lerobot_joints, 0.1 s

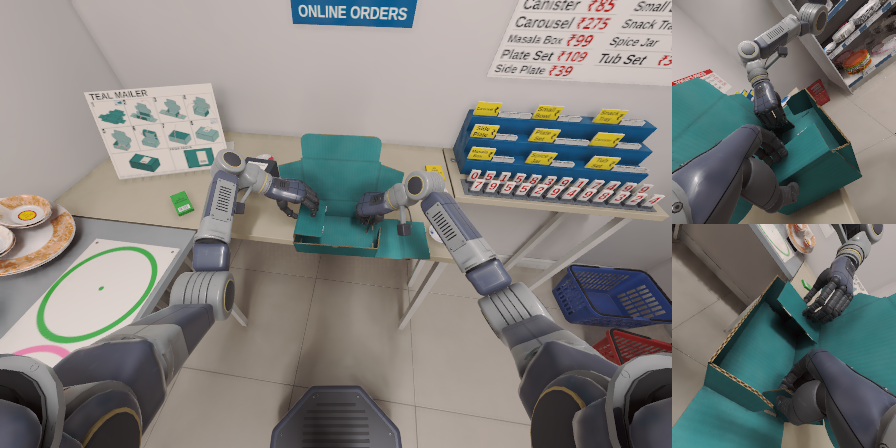R joints 27 49 -53 70 61 -70 -61, 592 -100 896, 24 -6 -97, 24 97 0, 0, tips 13 39 123, 17 52 122, 2 50 124, -12 51 120, -28 53 109. L joints 9 51 -7 50 58 -95 -88, 592 98 936, 11 -26 -96, 3 97 -26, 39, tips 15 -22 124, 20 -76 124, 4 -75 124, -12 -78 122, -28 -80 109. Torso joints 614. Base. Head 0 50. Camera 106 2 1471, 64 0 -77, 0 -100 0
{"right_j1.pos": 27.2, "right_j2.pos": 48.5, "right_j3.pos": -52.7, "right_j4.pos": 69.6, "right_j5.pos": 60.8, "right_j6.pos": -69.5, "right_j7.pos": -60.8, "right_grip.pos": 0, "right_thumb_x.pos": 13.0, "right_thumb_y.pos": 39.0, "right_thumb_z.pos": 123.3, "right_index_x.pos": 17.1, "right_index_y.pos": 52.0, "right_index_z.pos": 121.8, "right_middle_x.pos": 2.1, "right_middle_y.pos": 49.6, "right_middle_z.pos": 124.3, "right_ring_x.pos": -12.0, "right_ring_y.pos": 51.1, "right_ring_z.pos": 119.8, "right_little_x.pos": -27.7, "right_little_y.pos": 52.6, "right_little_z.pos": 109.4, "left_j1.pos": 8.6, "left_j2.pos": 51.2, "left_j3.pos": -6.9, "left_j4.pos": 50.0, "left_j5.pos": 58.0, "left_j6.pos": -95.3, "left_j7.pos": -88.1, "left_grip.pos": 40, "left_thumb_x.pos": 15.4, "left_thumb_y.pos": -21.9, "left_thumb_z.pos": 123.9, "left_index_x.pos": 19.8, "left_index_y.pos": -75.9, "left_index_z.pos": 124.1, "left_middle_x.pos": 3.7, "left_middle_y.pos": -75.2, "left_middle_z.pos": 124.1, "left_ring_x.pos": -12.3, "left_ring_y.pos": -77.8, "left_ring_z.pos": 121.6, "left_little_x.pos": -27.6, "left_little_y.pos": -79.6, "left_little_z.pos": 109.4, "t1.pos": 613.6, "forward.pos": 0.0, "left.pos": 0.0, "turn_left.pos": 0.0, "pan.pos": -0.1, "tilt.pos": 50.1}

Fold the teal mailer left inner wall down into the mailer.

{"right_j1.pos": 26.7, "right_j2.pos": 48.7, "right_j3.pos": -52.6, "right_j4.pos": 68.3, "right_j5.pos": 61.2, "right_j6.pos": -69.3, "right_j7.pos": -61.4, "right_grip.pos": 0, "right_thumb_x.pos": 13.4, "right_thumb_y.pos": 60.0, "right_thumb_z.pos": 114.4, "right_index_x.pos": 19.7, "right_index_y.pos": 38.1, "right_index_z.pos": 114.7, "right_middle_x.pos": 4.7, "right_middle_y.pos": 39.9, "right_middle_z.pos": 118.6, "right_ring_x.pos": -12.0, "right_ring_y.pos": 50.8, "right_ring_z.pos": 119.7, "right_little_x.pos": -27.6, "right_little_y.pos": 53.3, "right_little_z.pos": 109.4, "left_j1.pos": 7.4, "left_j2.pos": 51.1, "left_j3.pos": -9.5, "left_j4.pos": 48.5, "left_j5.pos": 54.3, "left_j6.pos": -93.9, "left_j7.pos": -88.0, "left_grip.pos": 25, "left_thumb_x.pos": 15.9, "left_thumb_y.pos": -30.4, "left_thumb_z.pos": 122.9, "left_index_x.pos": 20.8, "left_index_y.pos": -73.7, "left_index_z.pos": 125.1, "left_middle_x.pos": 3.7, "left_middle_y.pos": -76.1, "left_middle_z.pos": 124.6, "left_ring_x.pos": -12.3, "left_ring_y.pos": -74.1, "left_ring_z.pos": 121.5, "left_little_x.pos": -27.5, "left_little_y.pos": -76.0, "left_little_z.pos": 109.5, "t1.pos": 612.0, "forward.pos": -0.1, "left.pos": -0.1, "turn_left.pos": 0.0, "pan.pos": -0.1, "tilt.pos": 50.1}
